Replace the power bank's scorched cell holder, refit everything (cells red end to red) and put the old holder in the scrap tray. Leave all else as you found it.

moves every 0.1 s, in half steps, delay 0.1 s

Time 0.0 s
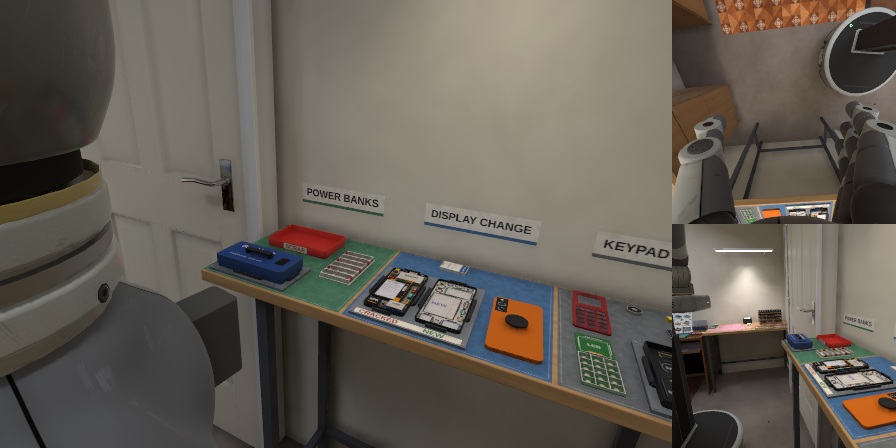C520 R480554269500600500421500561152t500408676i530590678m500590678r470590678e419444336

hold
B504500500
B514500500
B526500500
B539500500
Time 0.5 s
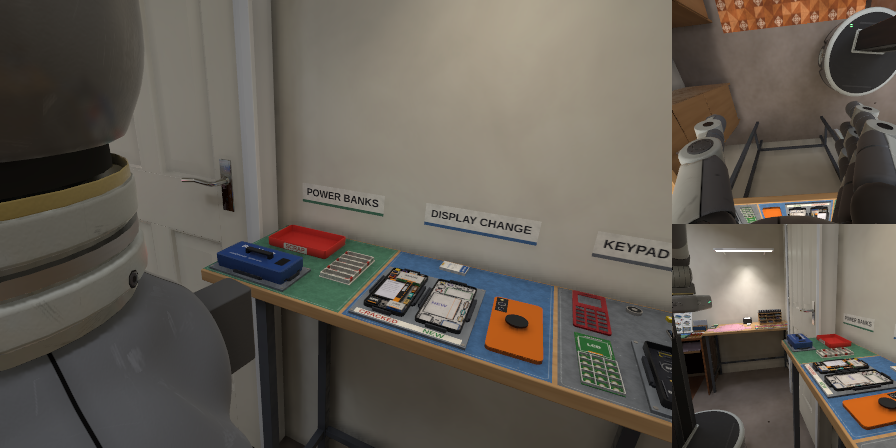C520 R482554271500600500421500561152t500408676i530590678m500590678r470590678e421444338

B549500499
B556500499
B560500499
B561500499
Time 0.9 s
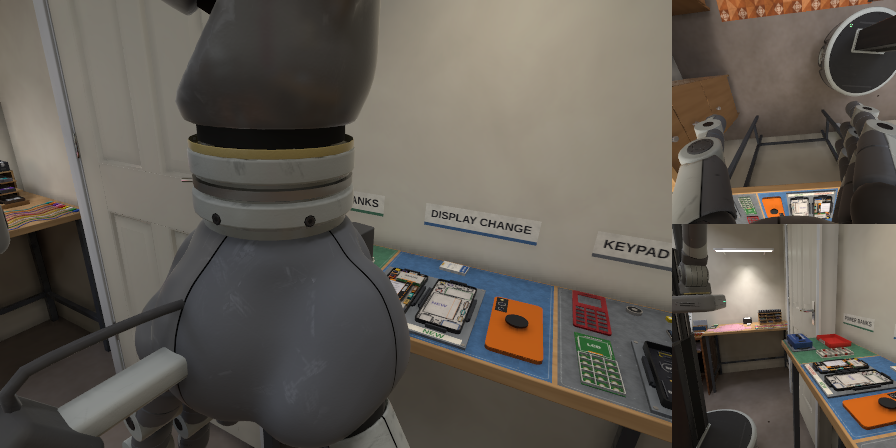C520 R495554289500600500421500561152t500408676i530590678m500590678r470590678e433444354

B559500499
B554500500
B547500500
B537500500
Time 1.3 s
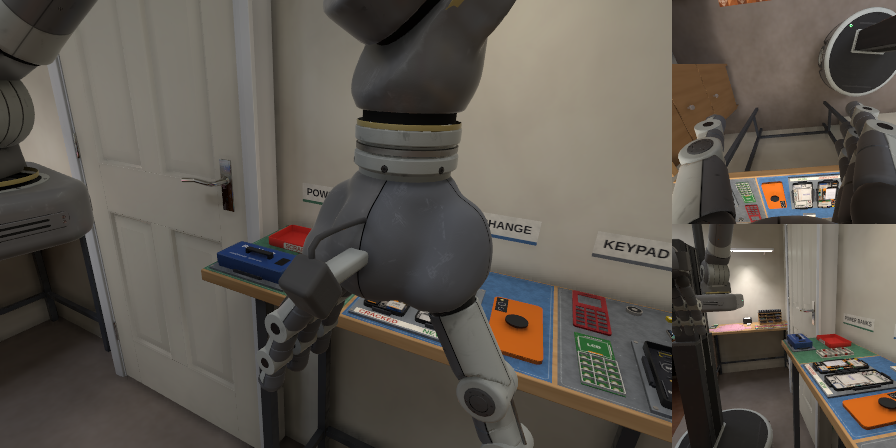C520 R511554309500600500421500561152t500408676i530590678m500590678r470590678e449444374

B524500500
B511500500
hold
hold
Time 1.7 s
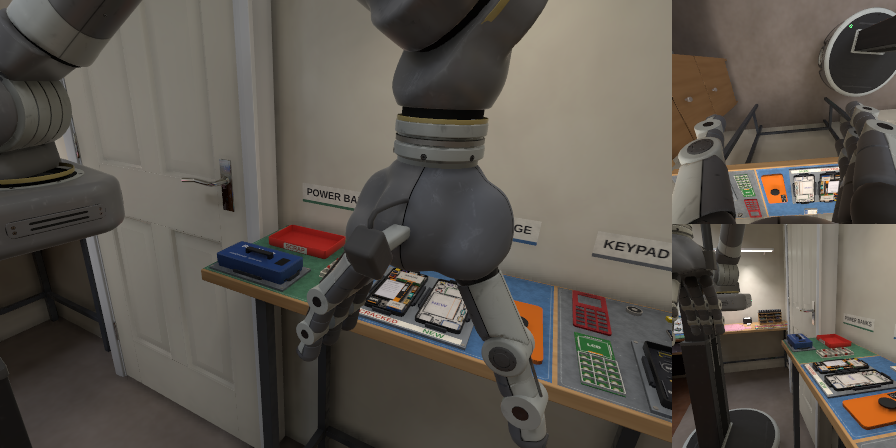C520 R516554316500600500421500561152t500408676i530590678m500590678r470590678e457444384

hold
hold
R500502500
R498512499e500512500
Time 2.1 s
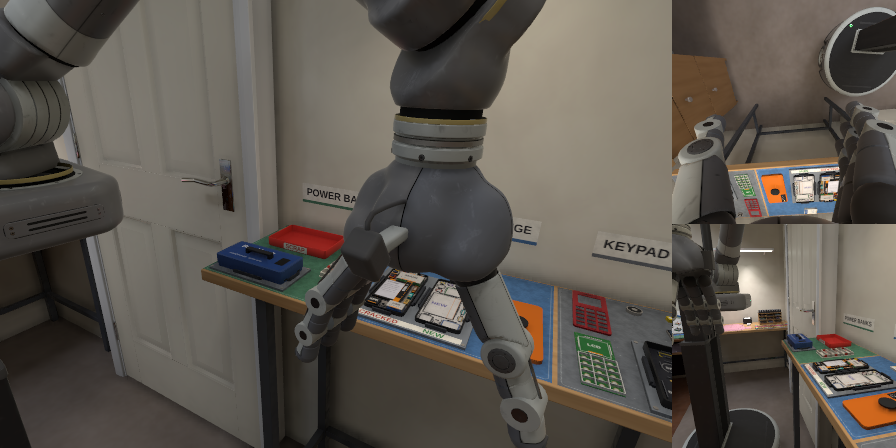C520 R516554316500600500421500561152t500408676i530590678m500590678r470590678e456444383

R500526500e500528500
R500540500e500540500
R500550500e503546499
R498552499e504546499
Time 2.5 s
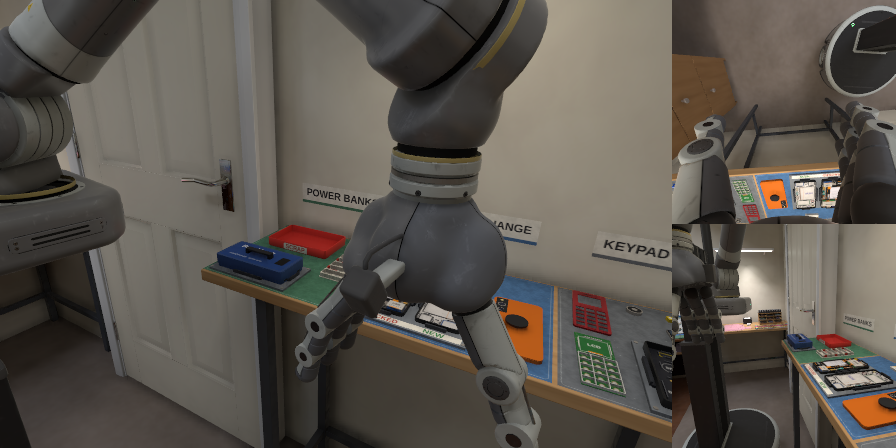C520 R516562316500600500421500561152t500408676i530590678m500590678r470590678e457450383

R500544500e502542501
R500536500e498538499
R500538500e498540499
R500540500e500540500
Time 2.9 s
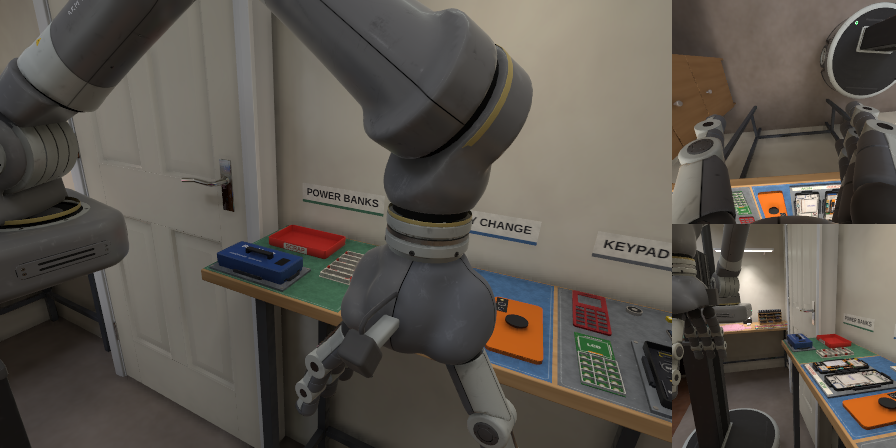C520 R516571316500600500421500561152t500408676i530590678m500590678r470590678e457459383

R500538500e499538502
R500530500e497536501
R500518500e496526501
R500504500
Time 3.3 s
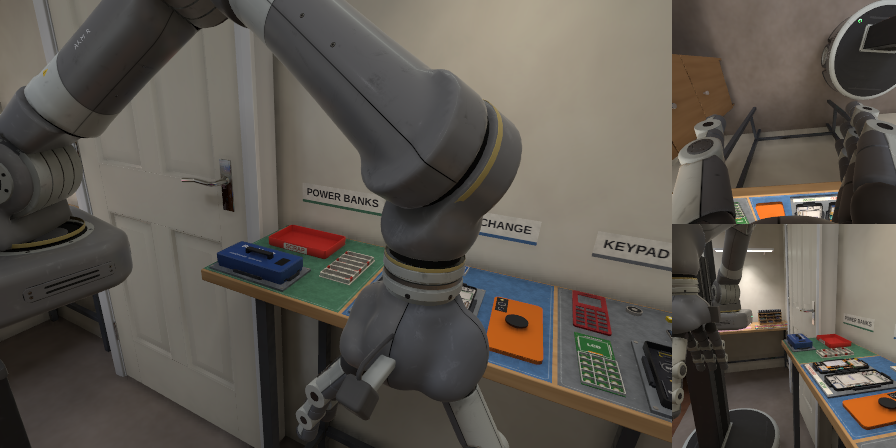C520 R516579316500600500421500561152t500408676i530590678m500590678r470590678e457468383

hold
hold
hold
hold
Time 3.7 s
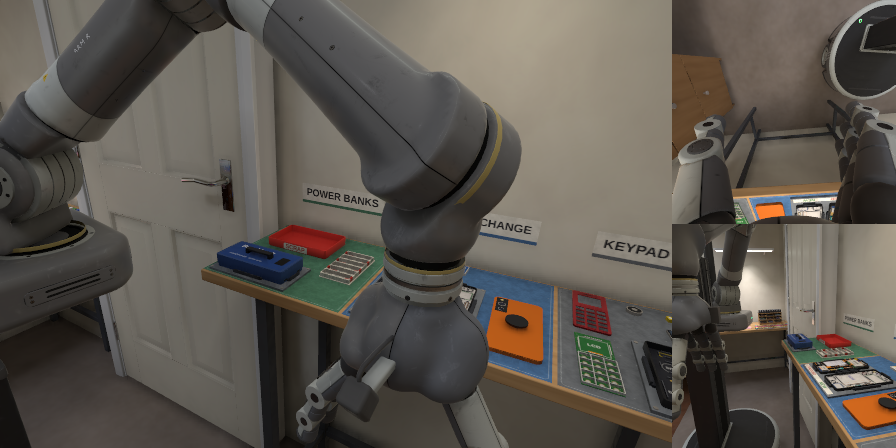C520 R516579316500600500421500561152t500408676i530590678m500590678r470590678e456469383

R497500522500468500500
R493498546500434500500
R491496560500414500500
R491496565500406500500
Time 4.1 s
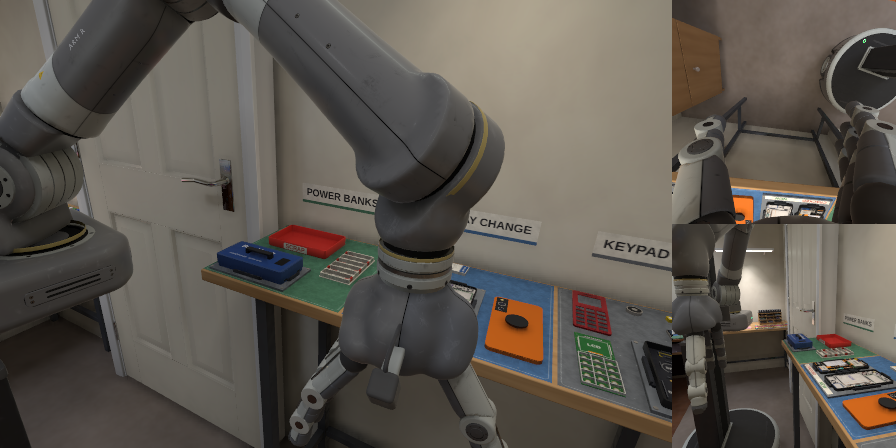C520 R515579322500600500405500532152t500408676i530590678m500590678r470590678e454466384

R493498567500402500500
R492498569500400500500e463468498
R490496568500400500500e463470496
R491496566500402500500e467476498
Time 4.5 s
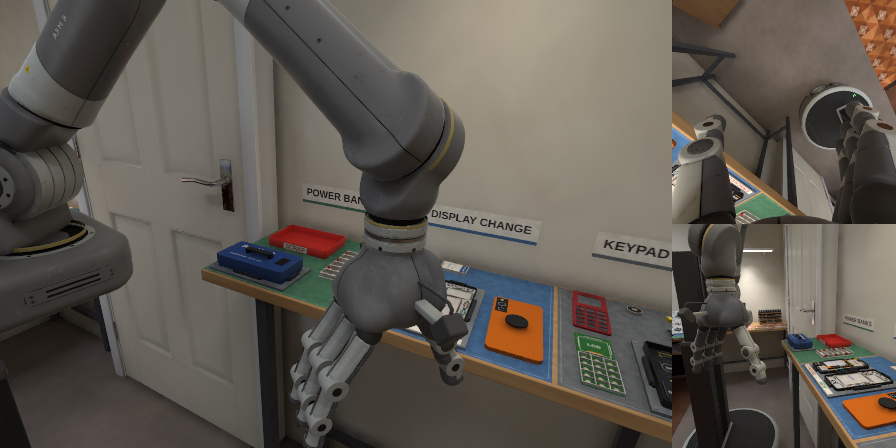C520 R514579337500600500410500457152t500408676i530590678m500590678r470590678e445458385

R491498566501402503500
R491498566501402503500
R492498569502402501500
R490498568500400500500
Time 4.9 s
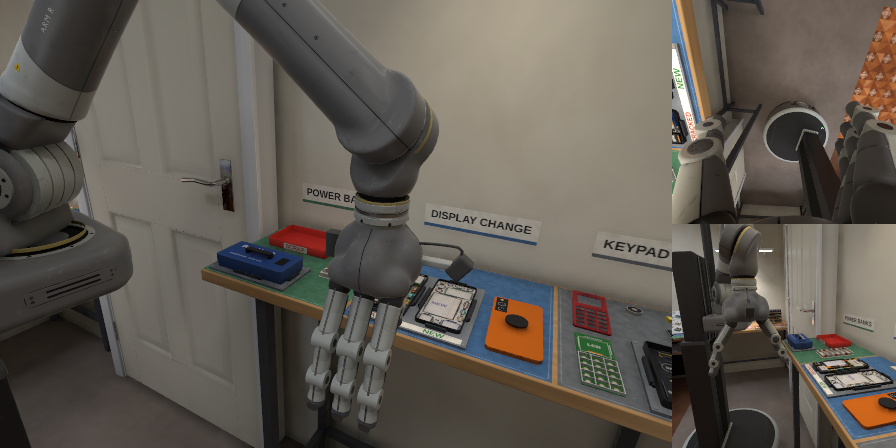C520 R512578352500600500464500407152t500408676i530590678m500590678r470590678e438453386

R491496566500400500500
R491496566502402501500
R491498566502402501500
R493498567502402501500
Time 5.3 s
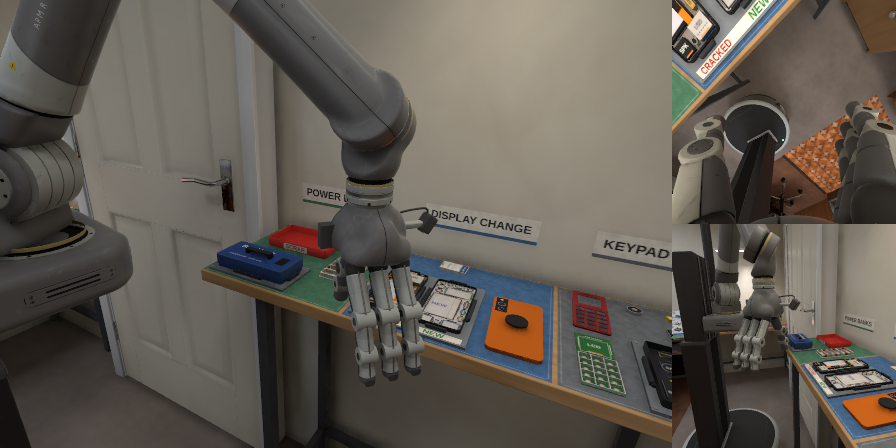C520 R510577367500600500540500408152t500408676i530590678m500590678r470590678e433450387

R492498569500400500500e489494494
R491498566500400500500
R491498565500402500500
R491500566501402503500
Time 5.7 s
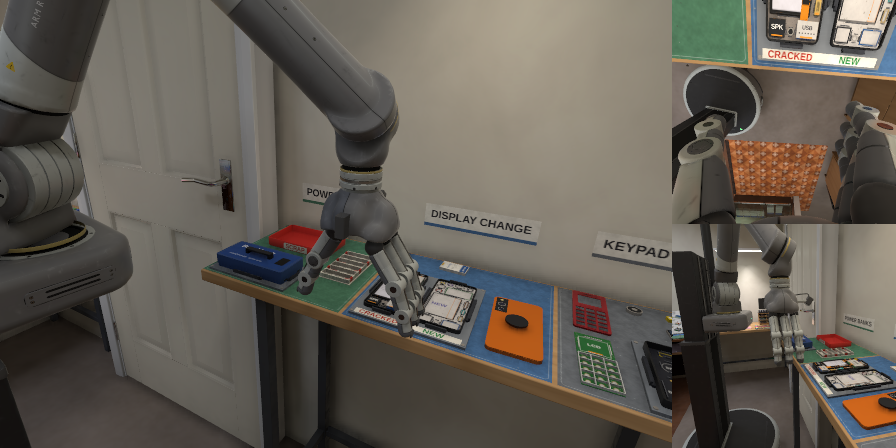C520 R509577382500600500593499463152t500408676i530590678m500590678r470590678e430448386

R492500569501402503500
R493500567500402500500
R491500566500402500500
R490500568502400501500
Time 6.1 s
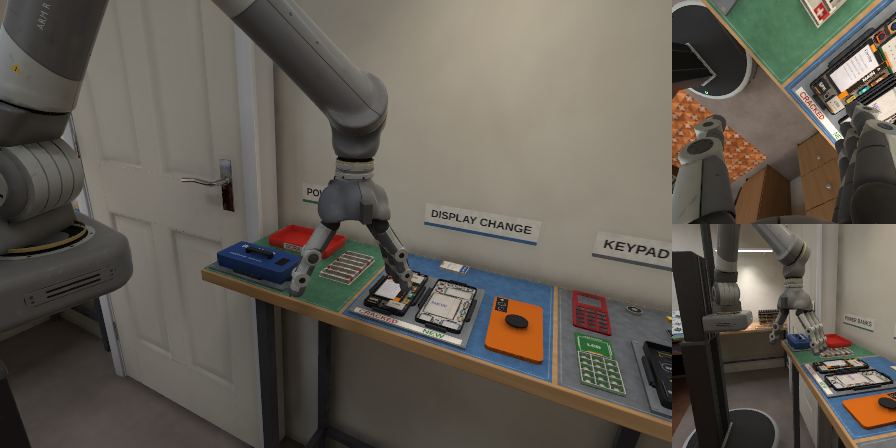C520 R507577397500600499593500537152t500408676i530590678m500590678r470590678e429448387

R491500566502400501500
R491500566500402500500e508504496
R490502568500402500500
R493504567500402500500
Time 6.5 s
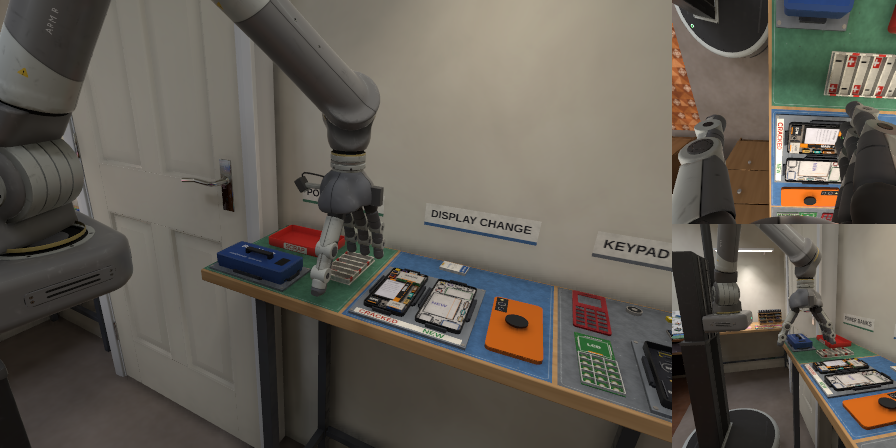C520 R505577413500600500540500591152t500408676i530590678m500590678r470590678e430448388

R493504567502402501500
R493504567502400501500
R493504567500400500500
R491508566500402500500
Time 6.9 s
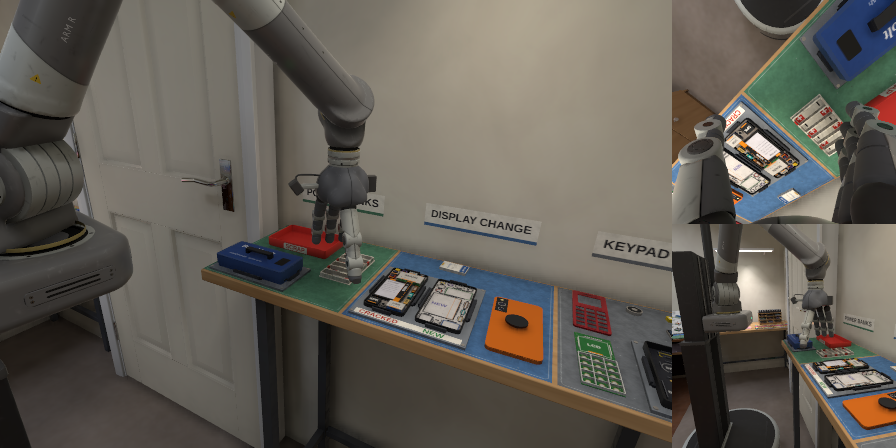C520 R504578427500600500465500594152t500408676i530590678m500590678r470590678e434450388

R491516560500406500500
R494522549502416501500e534522494
R497514528502450501500e523516493
hold
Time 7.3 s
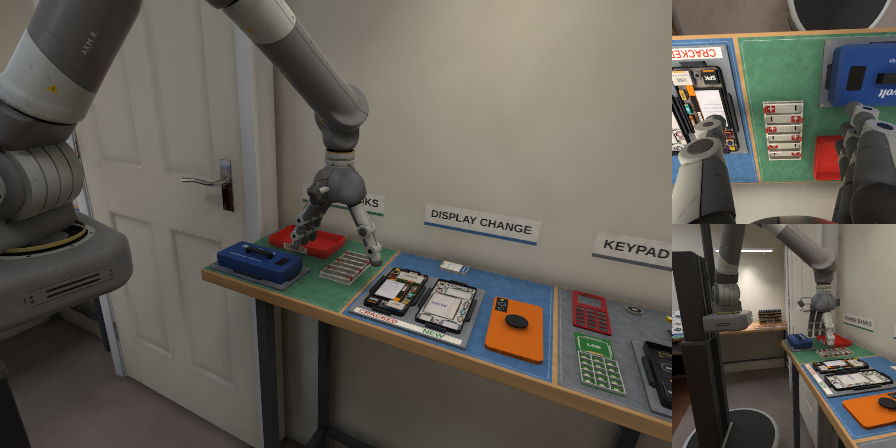C520 R502581440499600500414500552152t500408676i530590678m500590678r470590678e440454388

hold
hold
R500498500500500500500
R500494500
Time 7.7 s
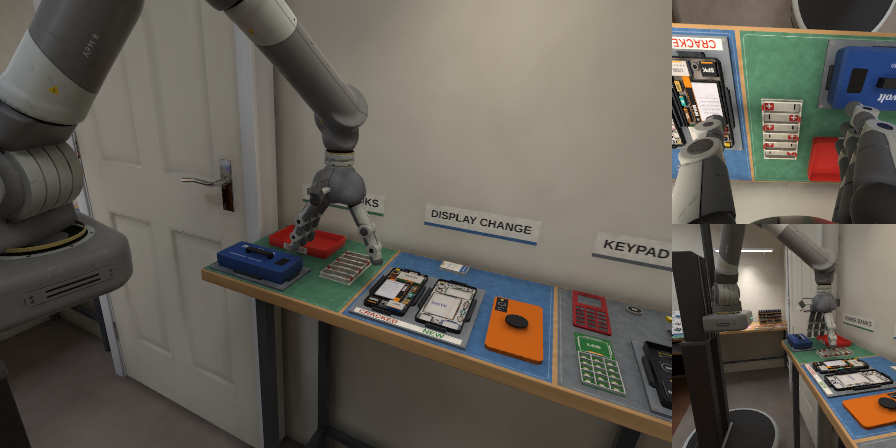C520 R502581440500600500413500550152t500408676i530590678m500590678r470590678e441455388

R500494500
hold
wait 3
Rt500507503i500496502m500496502r500496502
Rt500536512i500481508m500481508r500481508
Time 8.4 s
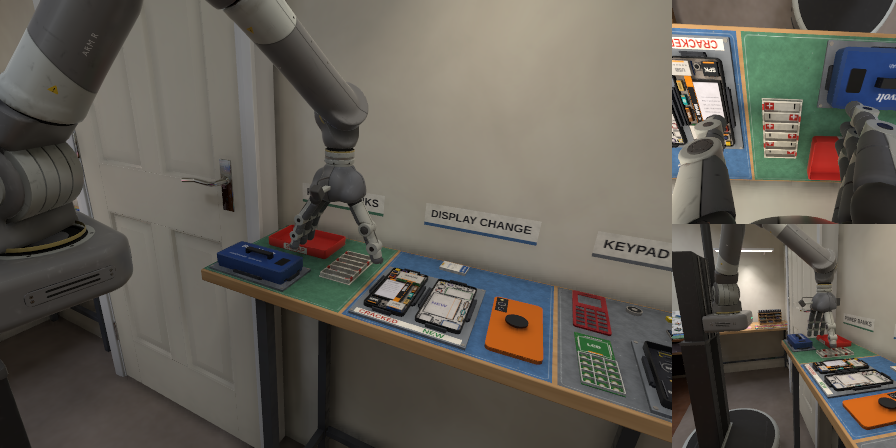C520 R502580440500600500413500550152t500408676i530590678m500590678r470590678e441454388

Rt500577511i500454512m500454512r500454512
Rt500610493i500439510m500439510r500439510
Rt500610472i500444504m500444504r500444504
Ri500465500m500465500r500465500
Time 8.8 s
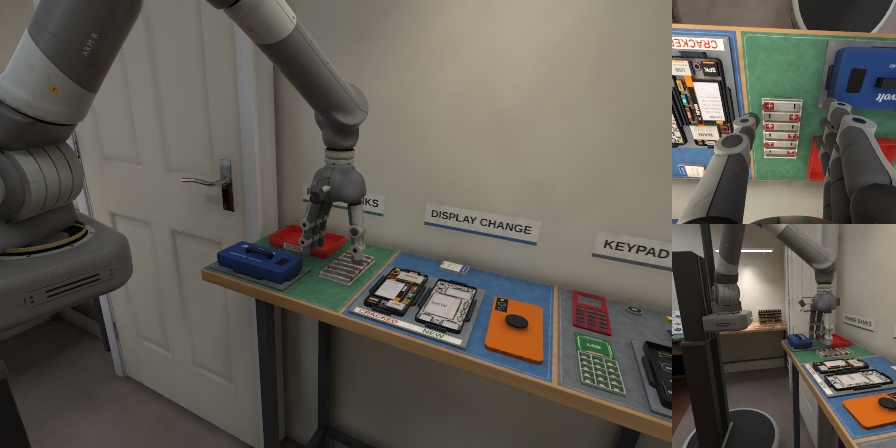C520 R502580440500600500413500550059t500470689i530552690m500552690r470552690e441454388

hold
Rt500520487i500493498m500487498r500493498
Rt500510492i500488490m500473489r500488490
Rt500494498i500489472m500471470r500489472
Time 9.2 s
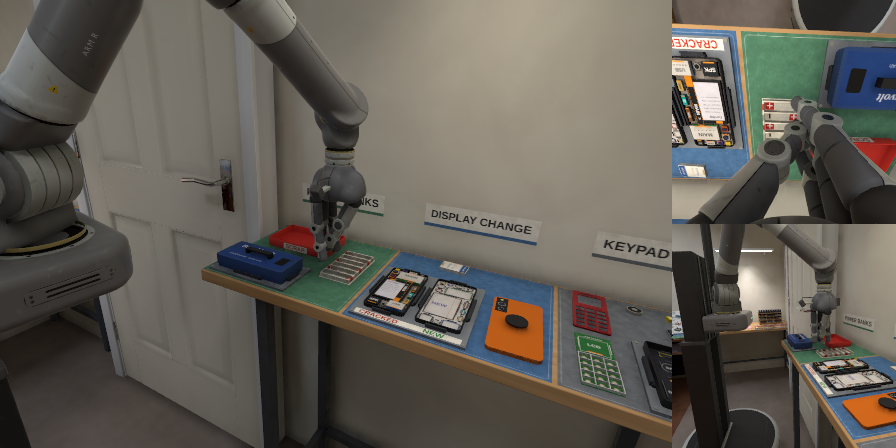C520 R502580440500600500413500550000t500523675i530517690m500539692r470517690e441454388

Rt500483500i500496452m500473450r500496452
Rt500478501i500508454m500481448r500508454
Rt500475506i500511475m500476456r500511475
Rt500483505m500485472
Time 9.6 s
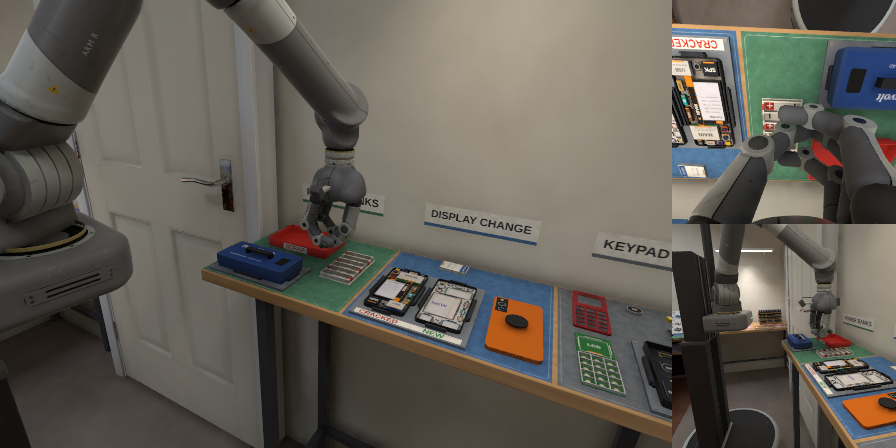C520 R502580440500600500413500550000t500517669i530505643m500534663r470505643e441454388

Rt500491501i500505496m500499493r500505496
Rt500496501m500501498
R501510498i500502497m500499498r500502497
R502530494t500500501
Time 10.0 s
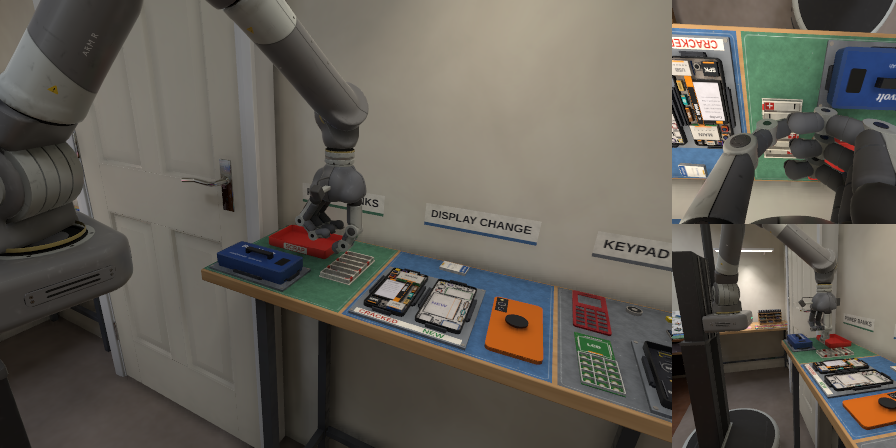C520 R502580440500600500413500550000t500499674i530513633m500517635r470513633e441454388

R502544494500498500500m500499499
R500548494
R499540496m500499499
R501532498
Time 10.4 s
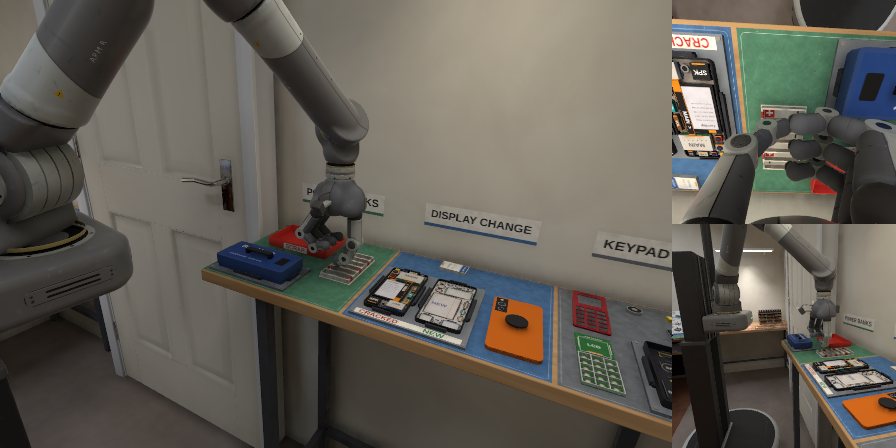C520 R502589439499600500413500549000t500499675i530514632m500516633r470514632e445458388

R496522488501500498500t500501501
R487510470m500499500
R480500453
R476502446m500499500
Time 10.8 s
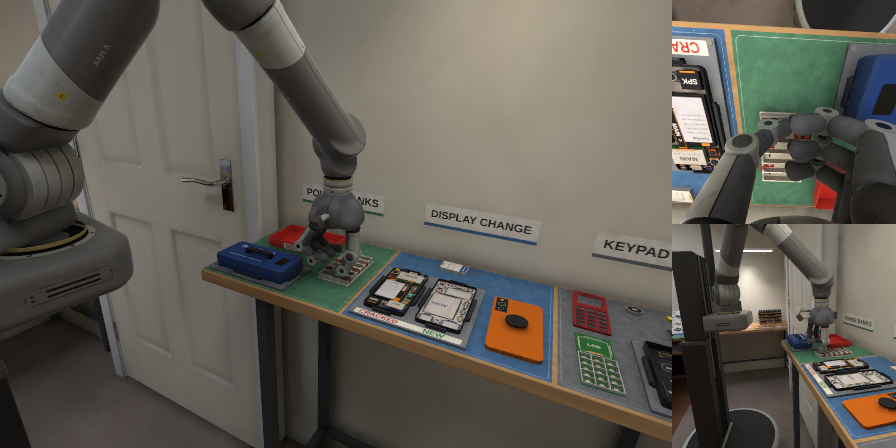C520 R501594436500600500413500549000t500501675i530514632m500515632r470514632e446458387

R479502449
R481502456
R487498470t500498502
R494492485
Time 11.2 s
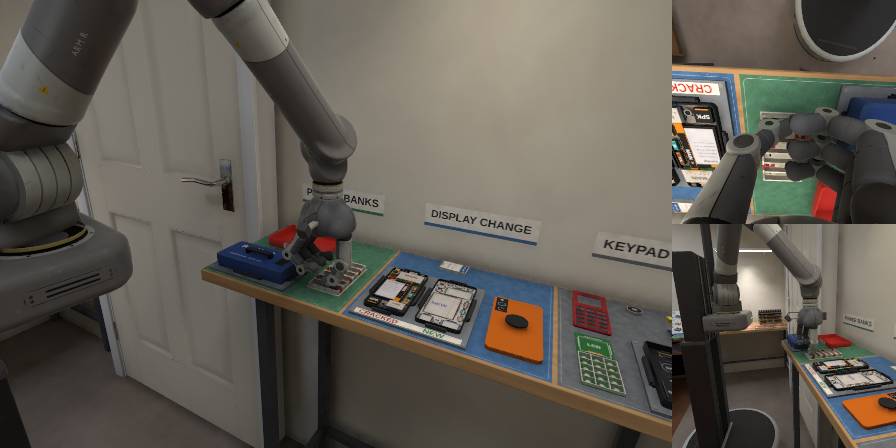C520 R497594425501600500413500549000t500501675i530514632m500514632r470514632e440455382

R499482496
R500472500
R500474500t500501499
hold
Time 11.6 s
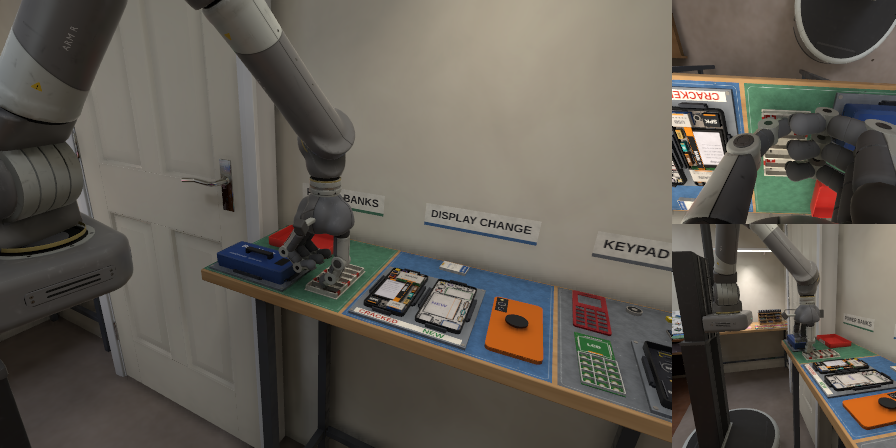C520 R496590423500600500413500549000t500499677i530514632m500514632r470514632e437453381

R500498500
hold
hold
R473480517
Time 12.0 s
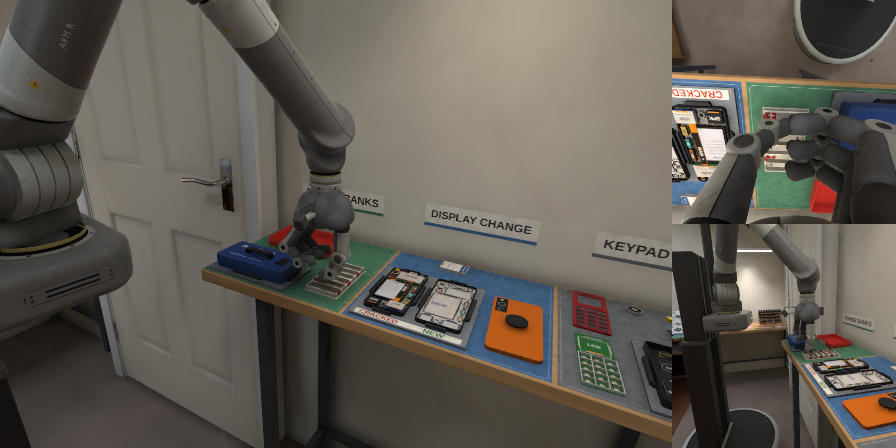C520 R496588423500600500413500549000t500500676i530514632m500514632r470514632e436452381

R446462535
R418456551
R402462560
R395472564
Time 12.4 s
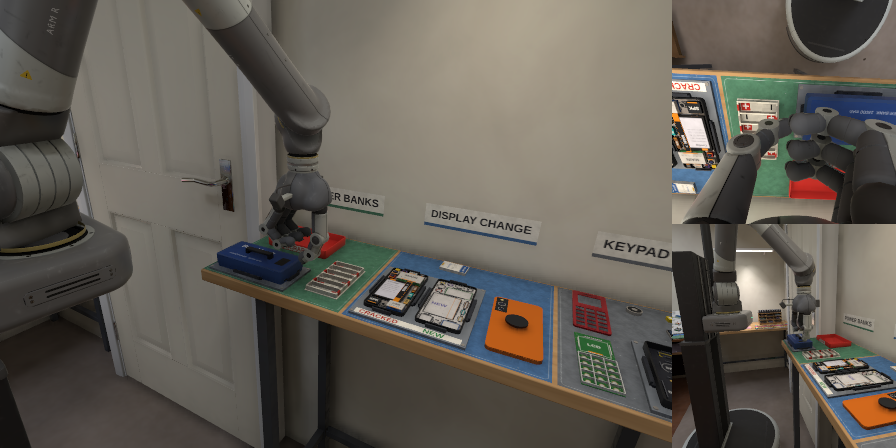C520 R482581432501600500413501549000t500500676i530514632m500514632r470514632e427446385

R395482564501500503500
R408496556
R429508544
R462508525e501502503
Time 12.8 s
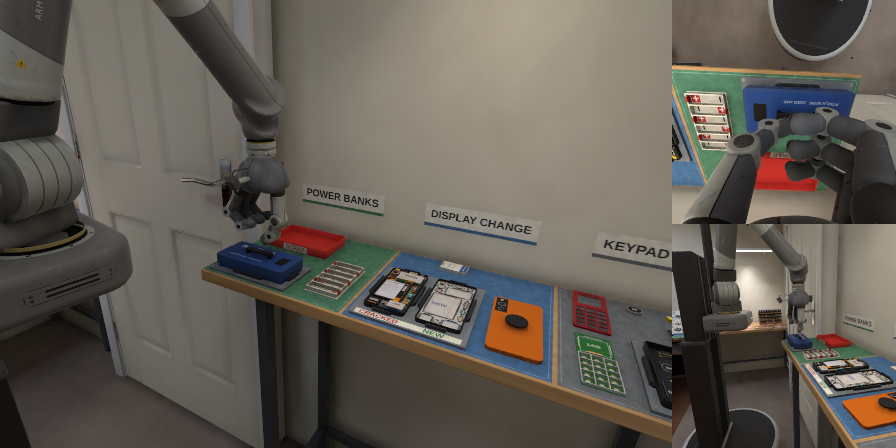C520 R461578445501600500413501549000t500500676i530514632m500514632r470514632e413441393

Re508504494
R501500498
hold
Rt500499501i500500501m500500501r500500501
